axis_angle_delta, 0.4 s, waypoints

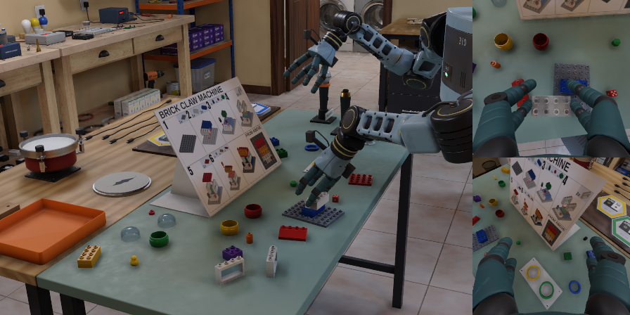R 440 -361 259, 66 21 -72, 31 -95 0, 112, tips 19 -66 131, 19 66 131, -19 66 131, -19 -66 131. L 473 68 91, 44 -32 -84, -59 -80 -1, 43, tips 19 30 131, 19 -30 131, -19 -37 132, -19 37 132. Base. Camera 685 1376 669, -2 -94 -35, -100 4 -4

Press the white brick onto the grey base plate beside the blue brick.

right position: 0.0 0.0 0.0; thumb: 0.0 0.0 0.0; index: 0.0 0.0 0.0; middle: 0.0 0.0 0.0; ring: 0.0 0.0 0.0
left position: -2.5 -4.5 -1.8; rotation: -0.18 0.01 -0.98 2.5; gripper: 4.4; thumb: 0.0 0.0 0.0; index: 0.0 0.0 0.0; middle: 0.0 3.2 -0.8; ring: 0.0 -3.2 -0.8
base: 0.0 0.0 0.0
